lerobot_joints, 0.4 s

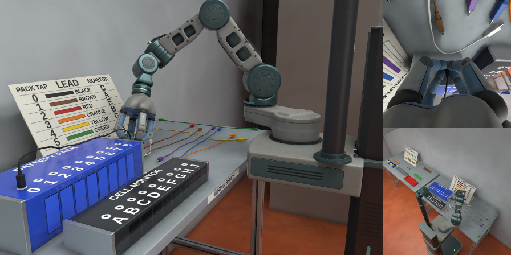R joints 33 -60 30 104 -37 34 -93, 487 249 76, -13 49 -86, -77 49 40, 8, tips 0 -10 155, 7 0 156, 0 17 156, -17 0 156. Torso joints 591. Base. Camera -119 1043 360, 45 -87 -23, -89 -46 -1
{"j1.pos": 33.1, "j2.pos": -59.7, "j3.pos": 29.7, "j4.pos": 103.9, "j5.pos": -36.6, "j6.pos": 33.5, "j7.pos": -92.5, "grip.pos": 5, "thumb_x.pos": 0.0, "thumb_y.pos": -9.8, "thumb_z.pos": 155.1, "index_x.pos": 7.0, "index_y.pos": 0.0, "index_z.pos": 156.1, "middle_x.pos": 0.0, "middle_y.pos": 17.3, "middle_z.pos": 155.6, "ring_x.pos": -17.0, "ring_y.pos": 0.0, "ring_z.pos": 155.9, "t1.pos": 591.4, "forward.pos": 0.0, "left.pos": 0.0, "turn_left.pos": 0.0}

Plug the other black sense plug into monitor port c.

{"j1.pos": 32.5, "j2.pos": -59.5, "j3.pos": 28.8, "j4.pos": 103.4, "j5.pos": -37.1, "j6.pos": 34.5, "j7.pos": -91.2, "grip.pos": 0, "thumb_x.pos": 0.0, "thumb_y.pos": 8.4, "thumb_z.pos": 143.3, "index_x.pos": -22.7, "index_y.pos": 0.0, "index_z.pos": 133.3, "middle_x.pos": 0.0, "middle_y.pos": -11.9, "middle_z.pos": 136.2, "ring_x.pos": 12.5, "ring_y.pos": 0.0, "ring_z.pos": 135.6, "t1.pos": 591.5, "forward.pos": 0.0, "left.pos": 0.0, "turn_left.pos": 0.0}
